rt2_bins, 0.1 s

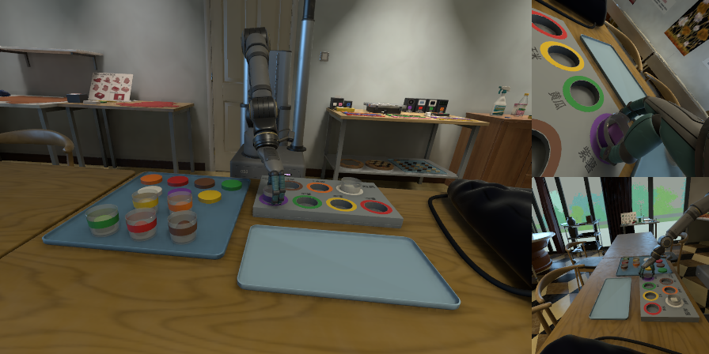R 517 84 38, 0 0 -100, 96 29 0, 45, tips 13 9 105, 20 67 105, 5 67 105. Base. Camera 1076 102 299, -93 -6 -36, -9 100 4

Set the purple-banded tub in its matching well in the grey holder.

0 128 128 128 128 128 126 109 129 127 128 129 129 128 129 129 128 128 128 128
